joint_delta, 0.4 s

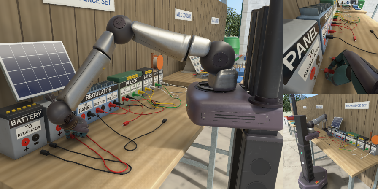R joints -3 74 30 75 99 -81 17, 618 35 15, 50 -28 -82, -48 -88 0, 2, tips 16 35 124, 16 59 125, 7 44 70, -10 40 62, -20 39 56. Torso joints 743. Base. Camera 174 799 425, 18 -94 -27, -98 -19 0

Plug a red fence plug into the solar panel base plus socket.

R504451509553488508484499t500509497i501491497m500500496r500500496l500501497 B500500500
